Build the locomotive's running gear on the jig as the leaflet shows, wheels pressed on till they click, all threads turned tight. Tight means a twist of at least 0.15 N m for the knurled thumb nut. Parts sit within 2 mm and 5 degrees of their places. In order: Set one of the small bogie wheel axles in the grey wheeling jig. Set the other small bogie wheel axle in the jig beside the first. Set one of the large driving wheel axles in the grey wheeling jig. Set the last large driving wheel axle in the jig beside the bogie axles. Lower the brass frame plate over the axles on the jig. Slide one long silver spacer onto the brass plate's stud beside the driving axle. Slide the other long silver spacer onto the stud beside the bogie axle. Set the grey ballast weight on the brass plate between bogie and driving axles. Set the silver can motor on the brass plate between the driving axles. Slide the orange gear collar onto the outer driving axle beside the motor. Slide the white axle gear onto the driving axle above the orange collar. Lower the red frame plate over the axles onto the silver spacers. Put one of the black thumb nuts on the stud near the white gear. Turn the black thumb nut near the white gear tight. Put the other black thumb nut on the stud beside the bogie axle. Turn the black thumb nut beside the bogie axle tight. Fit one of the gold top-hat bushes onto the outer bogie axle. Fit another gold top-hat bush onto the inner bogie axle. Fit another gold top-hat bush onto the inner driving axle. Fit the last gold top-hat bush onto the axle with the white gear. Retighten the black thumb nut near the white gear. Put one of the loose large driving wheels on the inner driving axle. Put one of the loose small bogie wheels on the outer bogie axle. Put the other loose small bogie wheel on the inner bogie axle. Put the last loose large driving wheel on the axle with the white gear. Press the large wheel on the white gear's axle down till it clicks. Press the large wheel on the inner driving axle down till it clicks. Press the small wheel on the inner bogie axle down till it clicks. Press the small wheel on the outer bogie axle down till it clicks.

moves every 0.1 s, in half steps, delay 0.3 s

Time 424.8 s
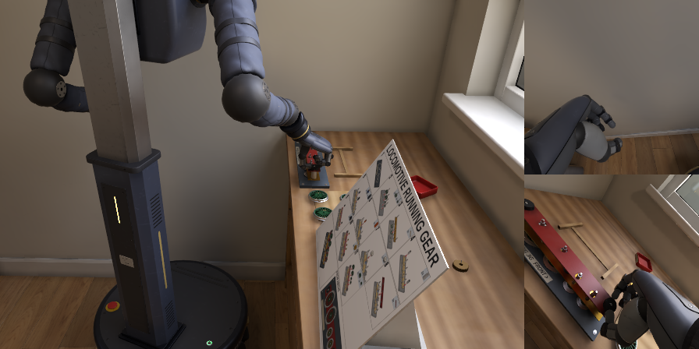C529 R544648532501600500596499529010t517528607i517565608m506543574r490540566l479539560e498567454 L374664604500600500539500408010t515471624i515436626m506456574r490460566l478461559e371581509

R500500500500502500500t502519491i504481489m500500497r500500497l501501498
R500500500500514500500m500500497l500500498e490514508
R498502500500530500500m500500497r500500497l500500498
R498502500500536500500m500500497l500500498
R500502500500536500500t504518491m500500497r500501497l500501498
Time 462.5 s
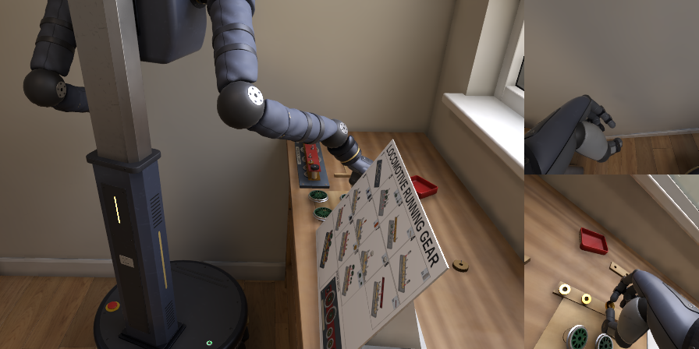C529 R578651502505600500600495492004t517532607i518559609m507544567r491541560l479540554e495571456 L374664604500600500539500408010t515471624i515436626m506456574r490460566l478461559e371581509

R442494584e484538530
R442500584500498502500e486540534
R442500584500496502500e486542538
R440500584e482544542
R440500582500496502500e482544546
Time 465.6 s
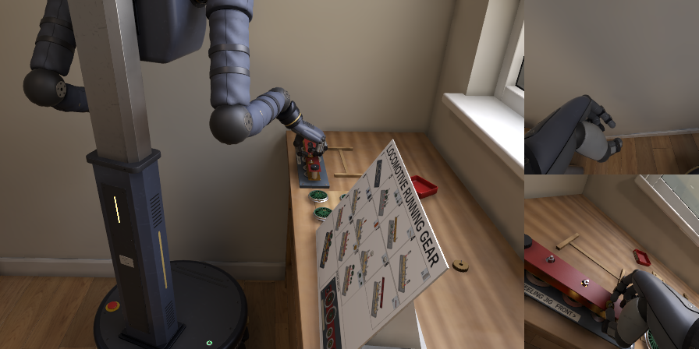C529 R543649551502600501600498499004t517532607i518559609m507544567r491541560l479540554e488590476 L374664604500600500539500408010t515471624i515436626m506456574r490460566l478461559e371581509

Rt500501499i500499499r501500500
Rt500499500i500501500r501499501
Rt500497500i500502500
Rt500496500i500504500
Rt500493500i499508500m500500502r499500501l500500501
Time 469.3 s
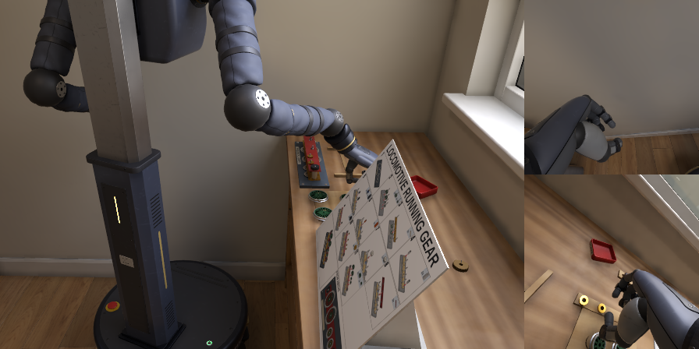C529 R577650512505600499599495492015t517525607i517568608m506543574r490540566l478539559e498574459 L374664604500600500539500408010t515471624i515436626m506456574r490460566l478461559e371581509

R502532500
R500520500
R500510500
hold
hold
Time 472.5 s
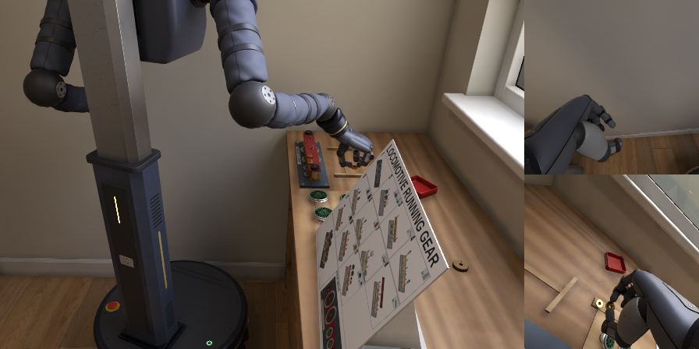C529 R570642525504600500600496505005t518532607i518559609m507545564r490542558l478541552e501573458 L374664604500600500539500408010t515471624i515436626m506456574r490460566l478461559e371581509

R448500590500482502500e512536544
R448500588500482502500
R450500584500484502500
R458502570500486502500
R470504550500490502500
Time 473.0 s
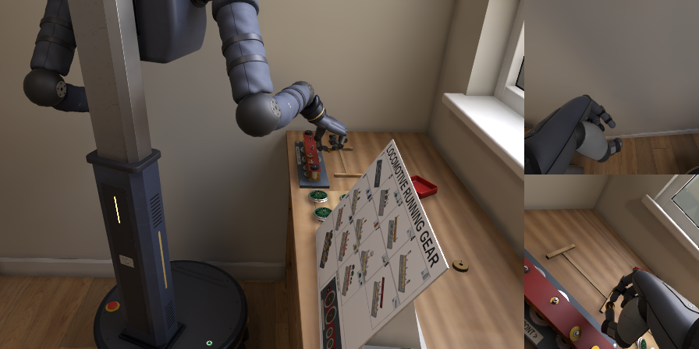C529 R556642550502600500597498522005t518532607i518559609m507545564r490542558l478541552e504582469 L374664604500600500539500408010t515471624i515436626m506456574r490460566l478461559e371581509

R484504528500494502500
R494502510
R498500500502498502500
hold
R500500500500500500500
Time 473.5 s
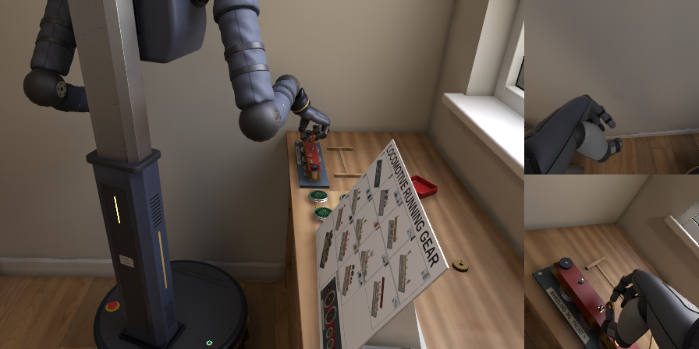C529 R546642566500600500594500533005t518532607i518559609m507545564r490542558l478541552e504589479 L374664604500600500539500408010t515471624i515436626m506456574r490460566l478461559e371581509

R502502500
R502506500
R502508500
R500510500
R500510500
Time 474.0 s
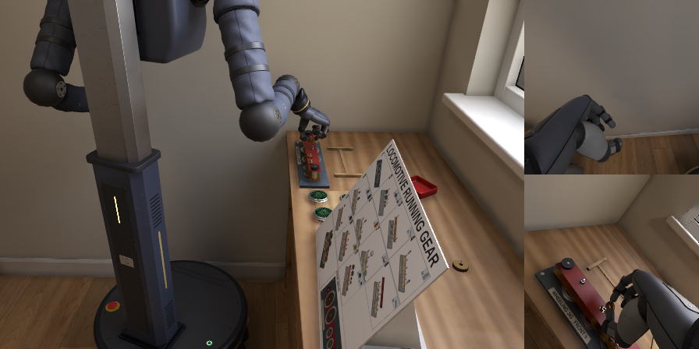C529 R546642567500600500594500534005t518532607i518559609m507545564r490542558l478541552e504589479 L374664604500600500539500408010t515471624i515436626m506456574r490460566l478461559e371581509

R500508500
R500508500
R500510500e504500500
R500510500
R500508500
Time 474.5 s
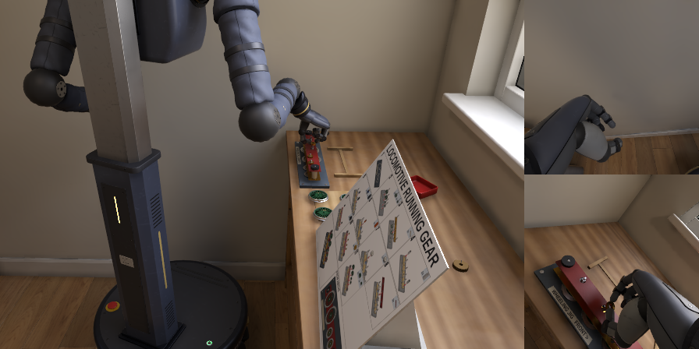C529 R546645567500600500594500534005t518532607i518559609m507545564r490542558l478541552e504589479 L374664604500600500539500408010t515471624i515436626m506456574r490460566l478461559e371581509

R500508500
R500508500
R500508500
R500506500
R500504500t500501498i500496498m500500502r500500501l501500501
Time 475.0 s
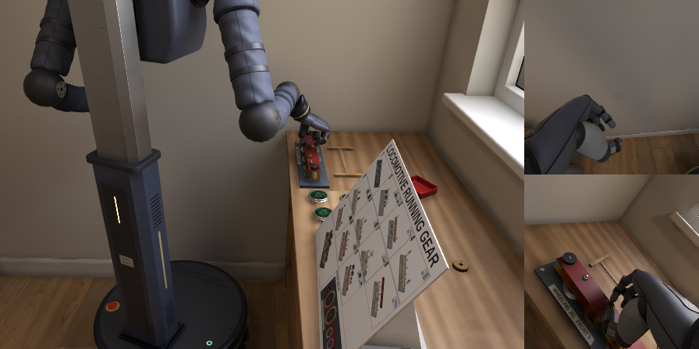C529 R546647567500600500594500534005t518531607i518559609m507545564r490542558l478541552e504590479 L374664604500600500539500408010t515471624i515436626m506456574r490460566l478461559e371581509

hold
Rm500499503r500500502l500499502
Ri501496498
Rt500502499
R498500500500500496500t500503499i501495498
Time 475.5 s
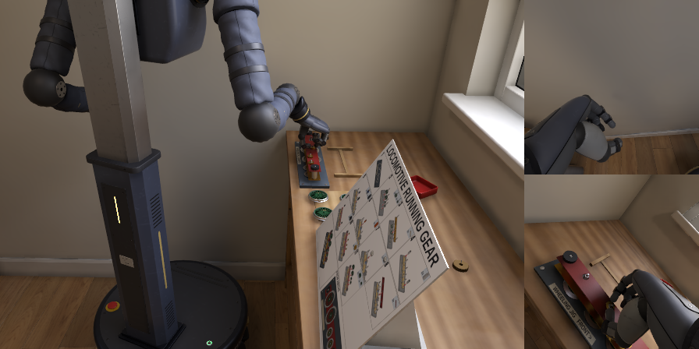C529 R546649567500600500594500534005t518531607i518559609m507545566r490542559l479541553e504590480 L374664604500600500539500408010t515471624i515436626m506456574r490460566l478461559e371581509

R496500500502500492500m500501499r500500499l501501499
R494500500504500492500t500503498i501494497m500501498r500500498
Rl501501498
R498500502m500500498r500501498
Rl500500499
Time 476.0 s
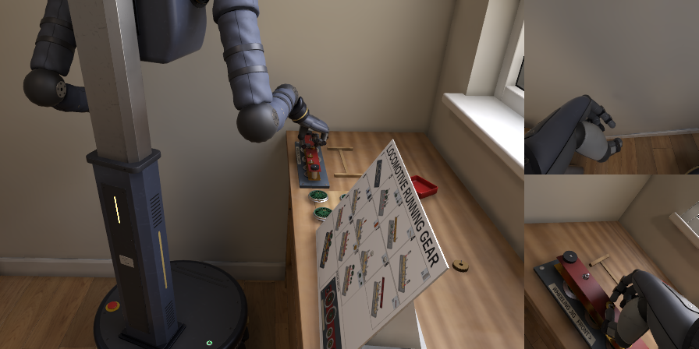C529 R546649567503600501594497533004t518532607i518559609m507544567r490542560l478540554e502590479 L374664604500600500539500408010t515471624i515436626m506456574r490460566l478461559e371581509

R498502502
R498504502
R498504500
hold
hold
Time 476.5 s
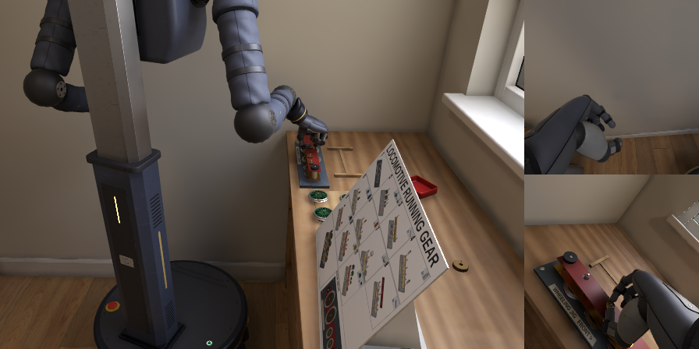C529 R546649567505600502594495533005t518532607i518559609m507544564r490543557l478541552e501590479 L374664604500600500539500408010t515471624i515436626m506456574r490460566l478461559e371581509

R498504500
hold
hold
R500500500
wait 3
Rt500501499i500496498
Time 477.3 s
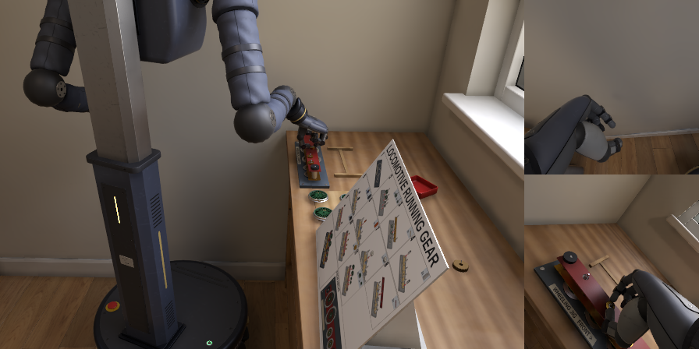C529 R546649567504600502594495533005t518532607i518559609m507544564r490543557l478541552e501590479 L374664604500600500539500408010t515471624i515436626m506456574r490460566l478461559e371581509

Rt500501500i500499500
Rt500499500i500501500
Rt500497500i500503500
Rt500495500i500504500
Rt499493501i499508499m500500502r500500502l500500502
Rt499497500m500499505r500498504
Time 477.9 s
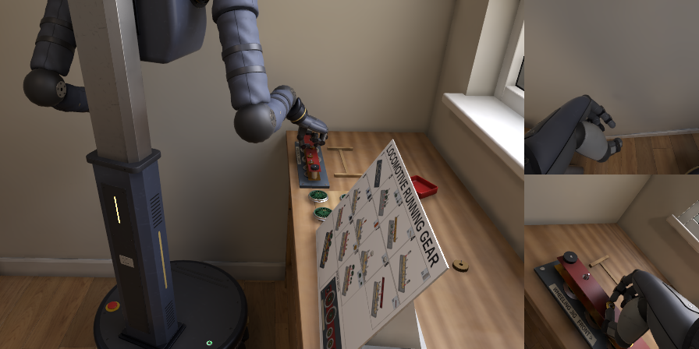C529 R546649567504600502594495533005t518532607i518560609m507544564r490543557l478541552e501590479 L374664604500600500539500408010t515471624i515436626m506456574r490460566l478461559e371581509

Rt500499499m500499507r500500504l501497503
Ri500501500m500500506r500501504l501498503
Rm500500504r500500503l501499503
Rr500500502
Rm500500502l500500502
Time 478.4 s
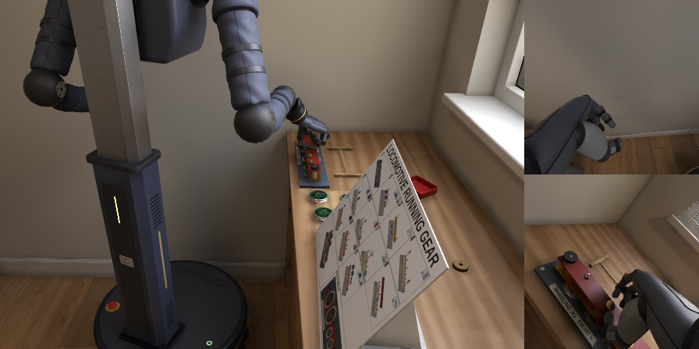C529 R546649567504600502594495533015t517526607i517568608m507543571r490542561l479539555e501590479 L374664604500600500539500408010t515471624i515436626m506456574r490460566l478461559e371581509

Rr500499501l500500502
Rr500499501
Rr500499501
Rt500505500i500495500r500499501
R496504498r500499501
R496506498498500498500i501495500
Rt500502500i501495500
R500500500500500500500i501495500
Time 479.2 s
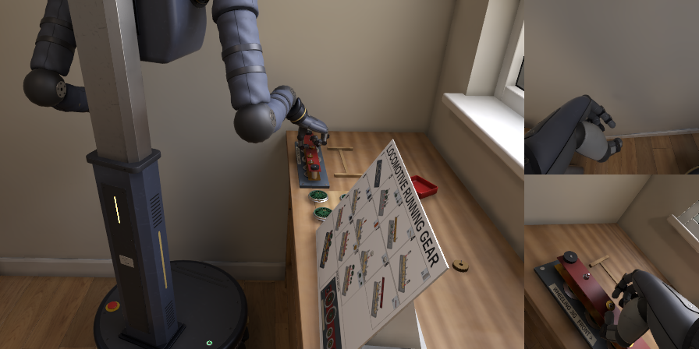C529 R546649567505600502594495533011t517528606i517565608m507544574r490540565l479539559e501590479 L374664604500600500539500408010t515471624i515436626m506456574r490460566l478461559e371581509

Rt500502500i500500499
R498500500t500503500
Rt500504500
hold
Rt501500500
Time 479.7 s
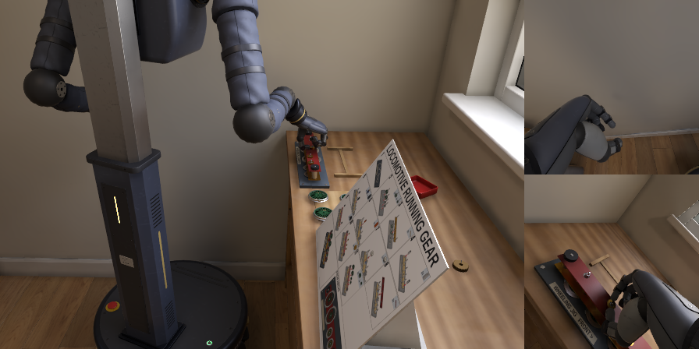C529 R545649566505600501594495533005t517532606i518562608m507544574r490540566l479539559e501590479 L374664604500600500539500408010t515471624i515436626m506456574r490460566l478461559e371581509

Rt500500499i500497499m500500499r500500499
Rt500502498i500496498m500500497r500500497l501500498
R502496498
R502494496m500500497r500500497l501500497
Ri500497500m500500497r500500497
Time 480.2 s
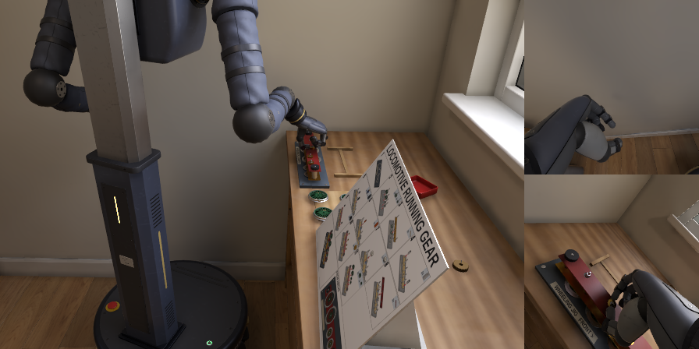C529 R545649566505600501594495534004t518534606i518562607m507544574r490540565l479539559e501590479 L374664604500600500539500408010t515471624i515436626m506456574r490460566l478461559e371581509

Rm500500497r500500497l500500498
R500500502m500500497r500500497l500500498
R500500504m500500497r500501498l500501498
R500500506t500502500i500498499
Rt501502500r500502500l500501500
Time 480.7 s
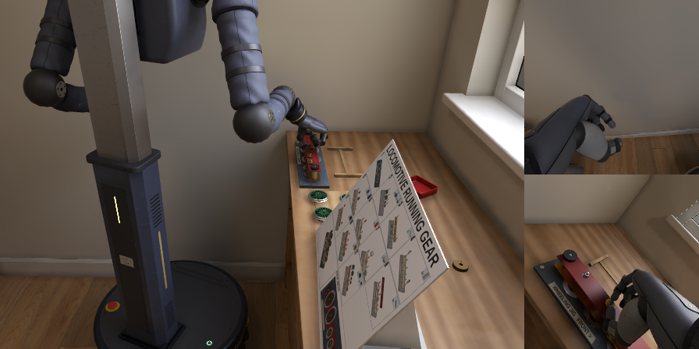C529 R545649566505600501594495534003t517534606i518561608m507544569r490540561l479539555e501590478 L374664604500600500539500408010t515471624i515436626m506456574r490460566l478461559e371581509

R500502504m500500501
R500504502r500500501l500500501
hold
R500502500
R500502498
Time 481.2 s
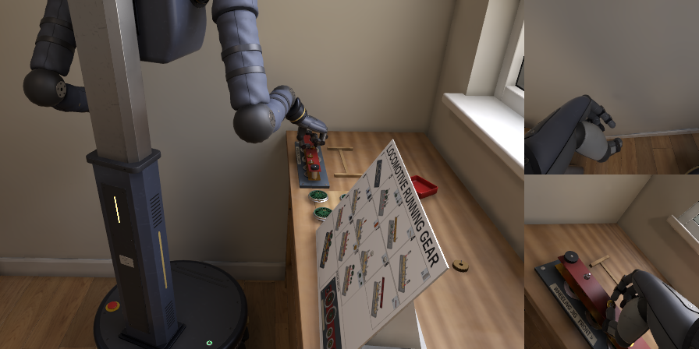C529 R545649567505600501594495534004t517534607i518561608m507544567r490542559l479540554e501590479 L374664604500600500539500408010t515471624i515436626m506456574r490460566l478461559e371581509

hold
hold
hold
Rt500501500i500499500
Rt500499500i500501500
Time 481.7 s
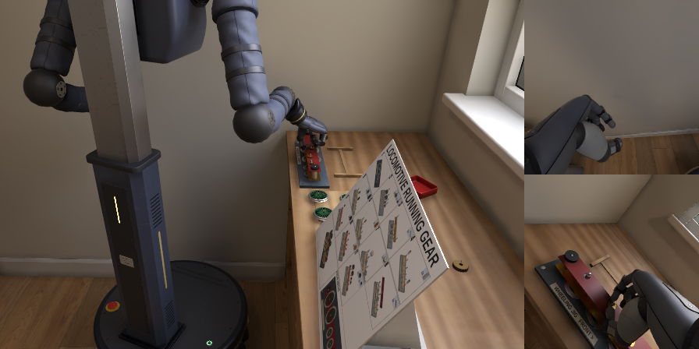C529 R545649567505600501594495534004t518534607i518561608m507544567r490541560l478540554e501590479 L374664604500600500539500408010t515471624i515436626m506456574r490460566l478461559e371581509

Rt500498500i500502500
Rt500496500i500504500
Rt499494500i499506500m500500503r500500502l500500502
Ri499504500m500500505l500500503
Rt500496500m500500505r500500502
Rt500498500r500500502l500500502
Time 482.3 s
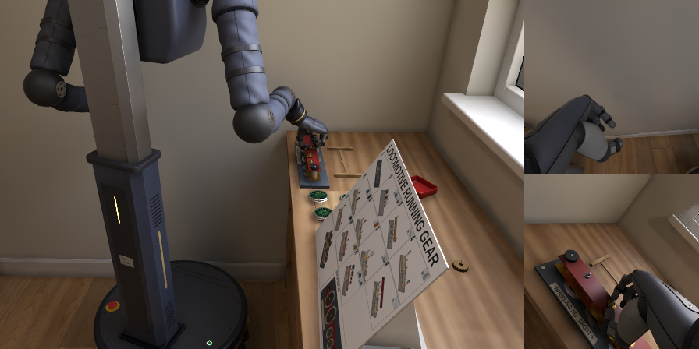C529 R545649567505600501594495534007t518532607i518563608m507544567r490541560l478540554e501590479 L374664604500600500539500408010t515471624i515436626m506456574r490460566l478461559e371581509

Rm500500502
Rr500500502l500500501
hold
Rr500500502l501500501
Rt500499500i500501500r500499502l501499501
R500492500
R500480500
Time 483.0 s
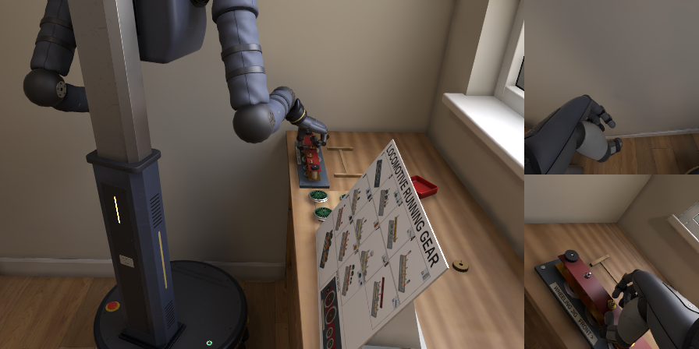C529 R545649567505600501594495534014t517526607i517567608m507543574r490541565l478540559e501590479 L374664604500600500539500408010t515471624i515436626m506456574r490460566l478461559e371581509

R500462500
R500446498
R518448474500506500500e516480476
R538458444500510500500
R554478424500512500500
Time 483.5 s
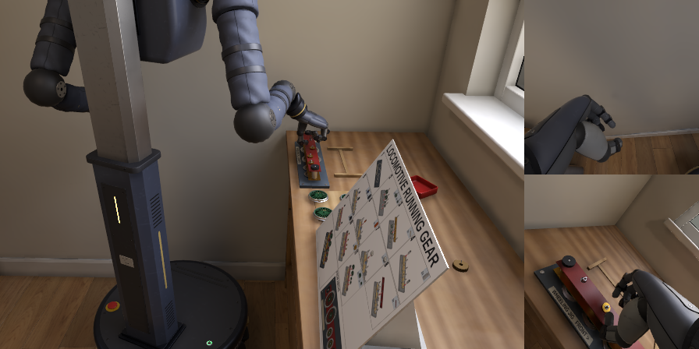C529 R545643567505600501594495533015t517525607i517568608m507544574r491540566l479539559e501590479 L374664604500600500539500408010t515471624i515436626m506456574r490460566l478461559e371581509

R560494414500512500500
R562504412500512500500
R562508412500512500500e502454454
R562512412500514500500e504458460
R562518412500514500500
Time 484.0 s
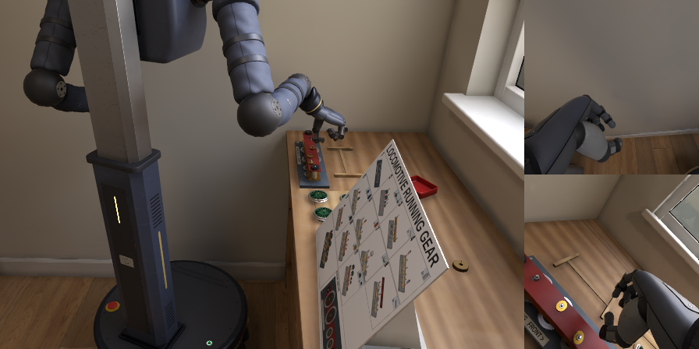C529 R558636549505600501597495524015t517525607i517568608m507544574r491540566l479539559e504581468 L374664604500600500539500408010t515471624i515436626m506456574r490460566l478461559e371581509

R556532422500512500500
R546548434500512500500
R528552458500510498500
R510544484500506498500
R500528500
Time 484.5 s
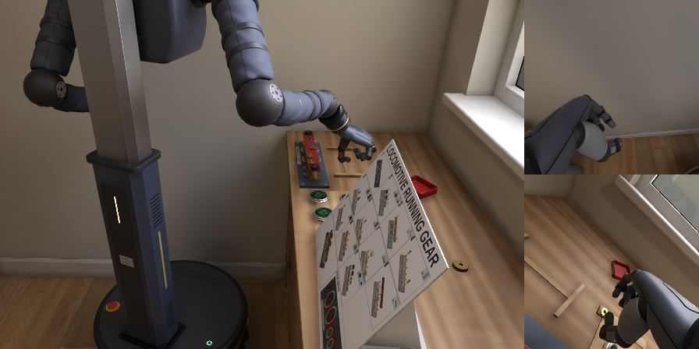C529 R574642526504600501599496513015t517525607i517568608m507544574r491540566l479539559e504571458 L374664604500600500539500408010t515471624i515436626m506456574r490460566l478461559e371581509

R500510502
hold
hold
R502506500e506500502
R504516500e508504506
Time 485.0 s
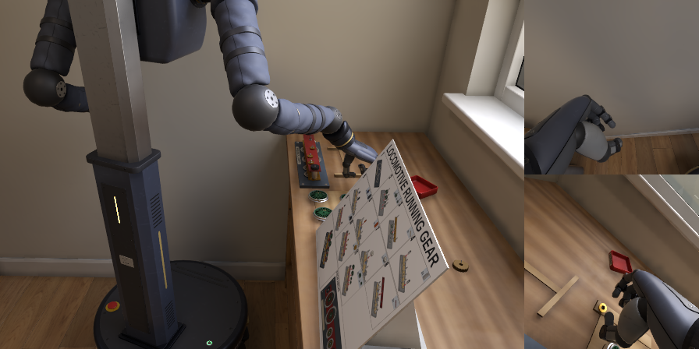C529 R576650522505600501599495509015t517525607i517568608m507544574r491540566l479539559e502575460 L374664604500600500539500408010t515471624i515436626m506456574r490460566l478461559e371581509

R504528500
R504538498
R502532500
R500522500
R498510500
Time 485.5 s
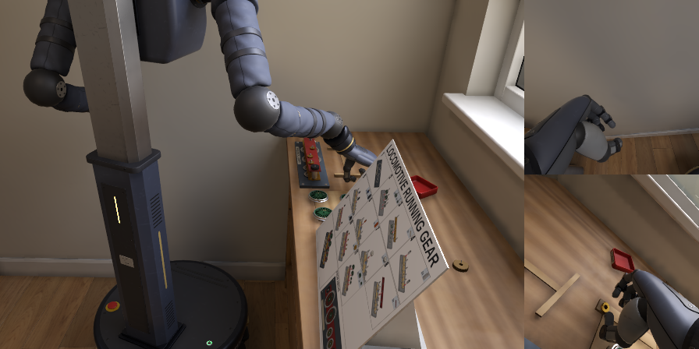C529 R577655522505600501599495509015t517525607i517568608m507544574r491540566l479539559e503576462 L374664604500600500539500408010t515471624i515436626m506456574r490460566l478461559e371581509

hold
hold
R500500500t500505500i500495500
hold
Ri501495500
Ri501495500
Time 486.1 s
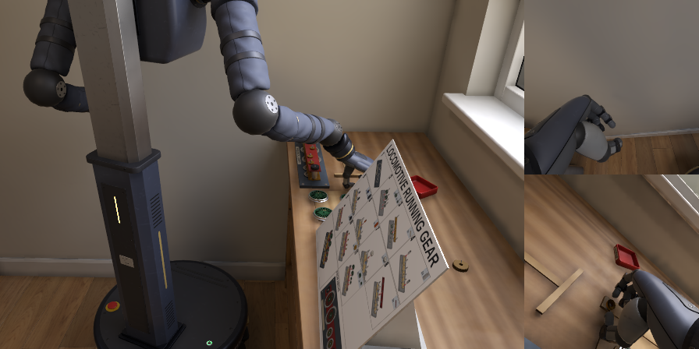C529 R577659522505600501599495509015t517525607i517568608m507544574r491540566l479539559e502578464 L374664604500600500539500408010t515471624i515436626m506456574r490460566l478461559e371581509

Rt500501500i500495500
Rt500502500i500495500
Rt500503500i500501500
Rt500500499i500499499
Rt501502498i501496497m500500499r499501498l500500499
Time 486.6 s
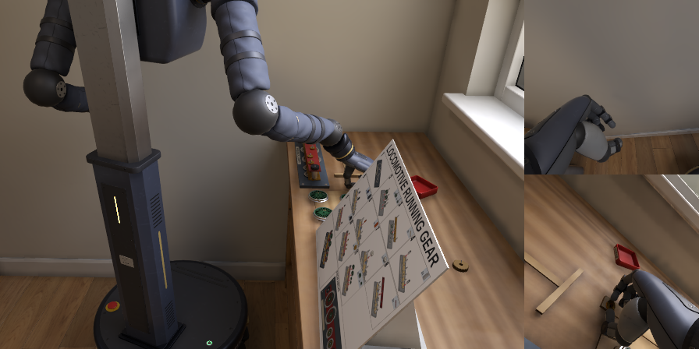C529 R577659522505600501599495509006t517531607i518560608m507544574r491540566l479539559e502578464 L374664604500600500539500408010t515471624i515436626m506456574r490460566l478461559e371581509

Ri501494497m500500497r500500497l500500497
Ri501496499r500500497
Rt499501499i500497499m500500497r500500497l501500497
Rm500500497r500500497l500501498
Ri501496498r500501498
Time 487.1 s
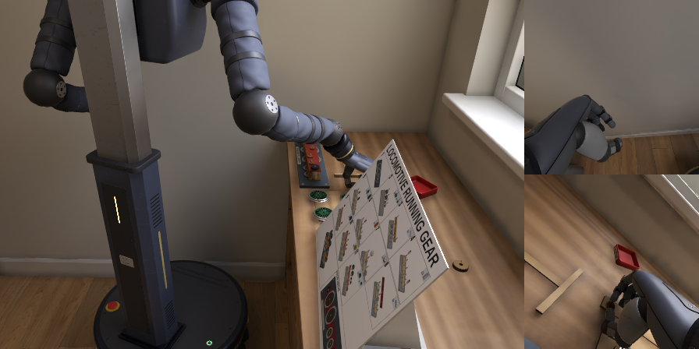C529 R577659522505600501599495509005t518532606i518560608m507544573r490540565l479539558e502578464 L374664604500600500539500408010t515471624i515436626m506456574r490460566l478461559e371581509

hold
R500490500
R500474500
R498454504
R492434514498496502500e518468476
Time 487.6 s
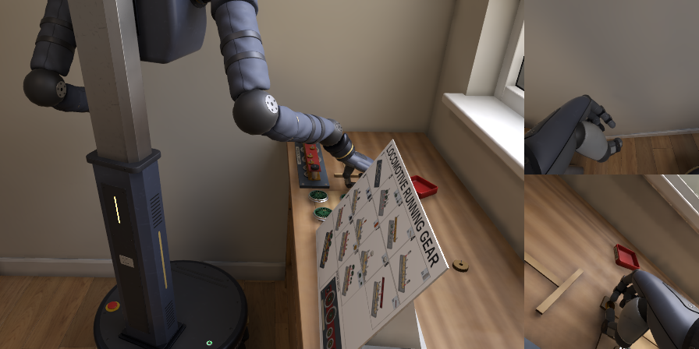C529 R577659522505600501599495509005t518532606i518559608m507544569r490541561l479540555e502578464 L374664604500600500539500408010t515471624i515436626m506456574r490460566l478461559e371581509

R484432534498492502500e524472482
R470450562500490502500e518496502
R460472580500490502500e512520522
R458486588500490502500e512534536
R456494588500492502500e512538544
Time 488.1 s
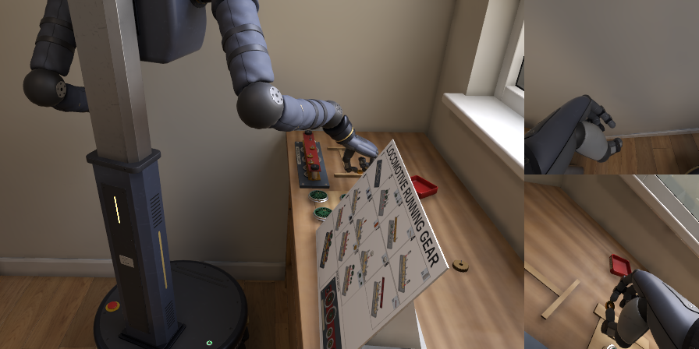C529 R575646526505600500599496512005t518531606i519559608m507544569r490541561l479540555e505573460 L374664604500600500539500408010t515471624i515436626m506456574r490460566l478461559e371581509

R456498588500492502500
R456500588500490502500m500500499
R456500588500490504500t500502499r499501499l500500499
R456500588500490504500
R456500588500490502500m500500499
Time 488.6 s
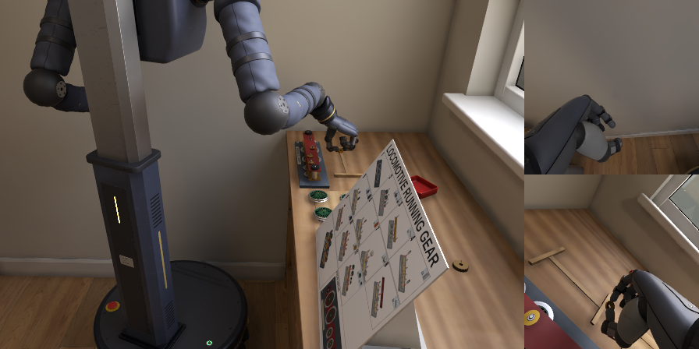C529 R564642549503600500598497520005t518531606i519559608m507544569r490541561l479540555e508581469 L374664604500600500539500408010t515471624i515436626m506456574r490460566l478461559e371581509

R456500586500490502500r500500499
R458502582500492502500l501501499e504530566
R466504568500492502500
R478506546
R488506524
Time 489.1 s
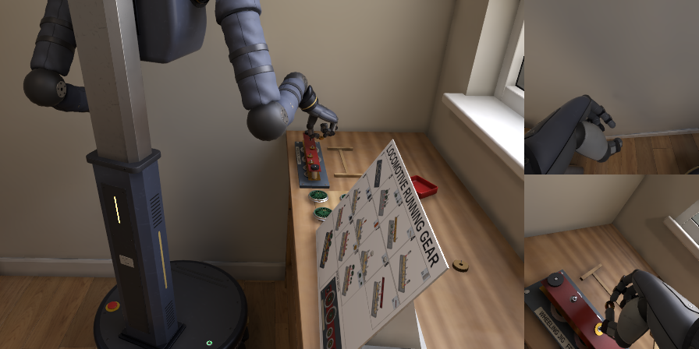C529 R552642573501600500596499529005t518532607i518559608m507544567r490542560l478540554e508592486 L374664604500600500539500408010t515471624i515436626m506456574r490460566l478461559e371581509

R496502508500498500500
hold
R500500500i500495498m500501499r500500499
hold
R500502500
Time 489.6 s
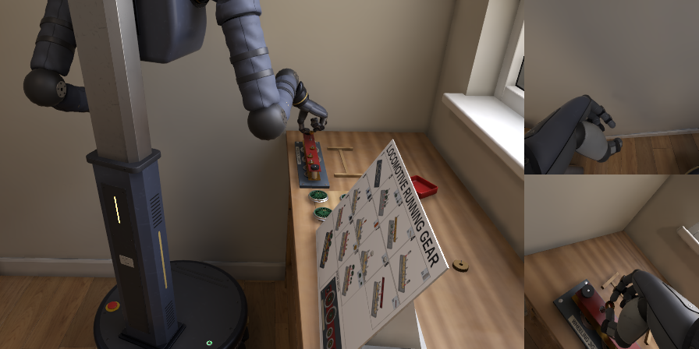C529 R546643584500600500594500533005t518532607i518559608m507544567r490542559l479541553e508596496 L374664604500600500539500408010t515471624i515436626m506456574r490460566l478461559e371581509

R498506498i501496498
R498510496t499501499m500499501r500500501l500500501
R500510498
R500510500r500500501l500499501
R500510500m500500501
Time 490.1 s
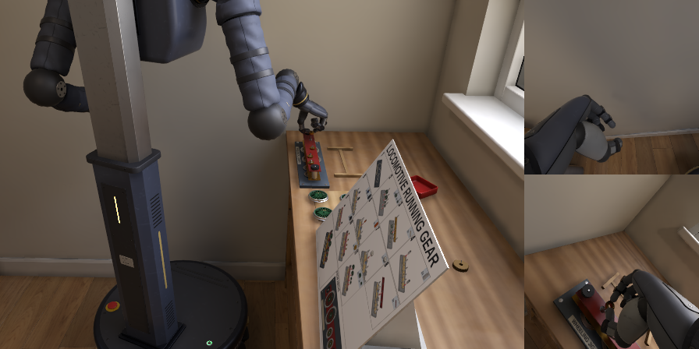C529 R546643584500600500594500533005t518532607i518559609m507545566r490542559l479541553e508596496 L374664604500600500539500408010t515471624i515436626m506456574r490460566l478461559e371581509

R500510500
R500512500
R500512500
R500510500
R500508500t499502498
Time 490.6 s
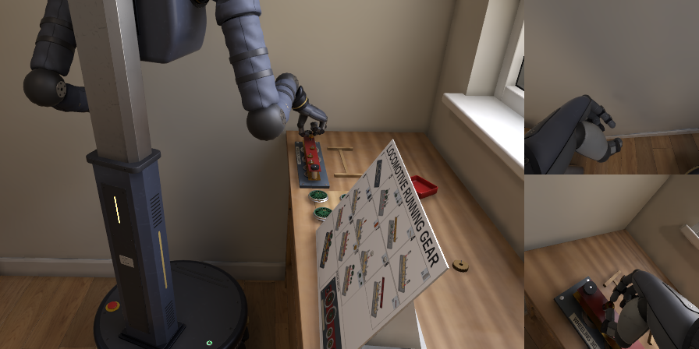C529 R546646584500600500594500533005t518532607i518559608m507544568r490542560l478540554e508596495 L374664604500600500539500408010t515471624i515436626m506456574r490460566l478461559e371581509

R498506500
R498504500t500502499
R500504500r500500501
hold
Rt500502499i500495498
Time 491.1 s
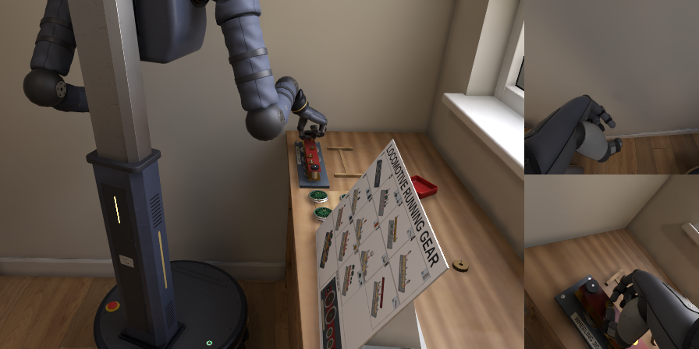C529 R546649584500600500594500533004t517532606i518559608m507544568r490542560l478540554e507596496 L374664604500600500539500408010t515471624i515436626m506456574r490460566l478461559e371581509

Ri501495498m500500499r500500499
R498502500500500498500t500503498i501494497m500500498r500500498l501501499
R494500500502500492500m500501498r500501498
R494500502504500490500r500501498l500501498
Rm500500499
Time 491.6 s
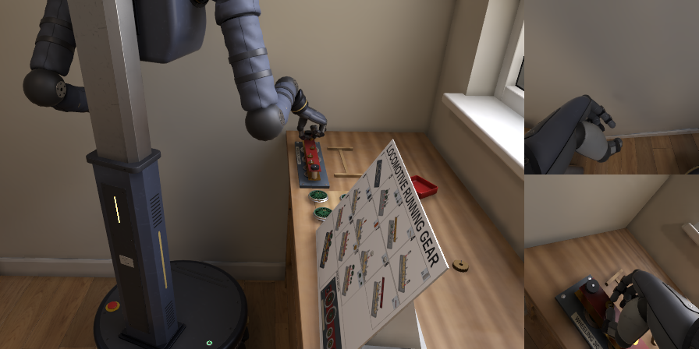C529 R546649584500600500594500533004t517532607i518559608m507544567r490541560l478540554e507596496 L374664604500600500539500408010t515471624i515436626m506456574r490460566l478461559e371581509

R496500504
hold
R498504502
hold
R498504500
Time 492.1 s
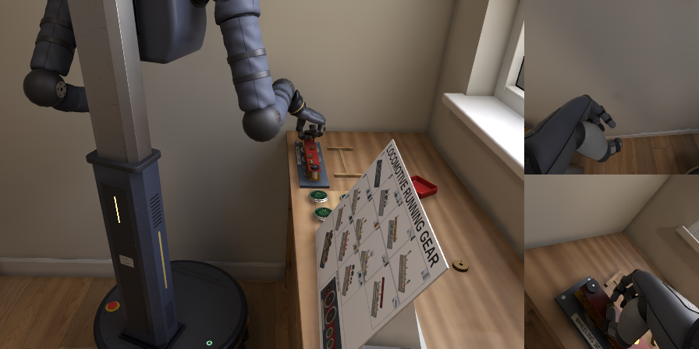C529 R546649584505600502594495533004t517533606i518560608m507544565r490542558l478541552e505597495 L374664604500600500539500408010t515471624i515436626m506456574r490460566l478461559e371581509

hold
hold
hold
R500500500
hold
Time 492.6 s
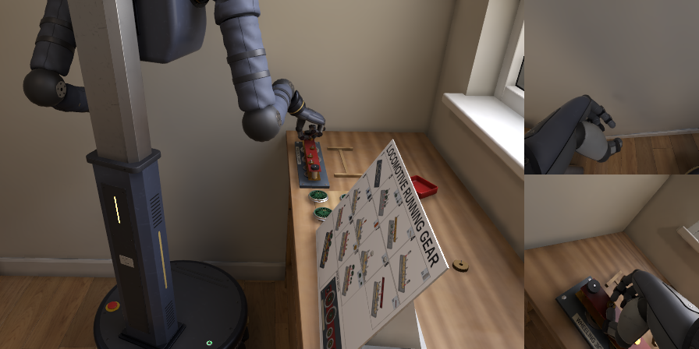C529 R546649584505600502594495533004t517533606i518560609m507544565r490542558l478541552e505597495 L374664604500600500539500408010t515471624i515436626m506456574r490460566l478461559e371581509

hold
hold
R500500500
hold
hold
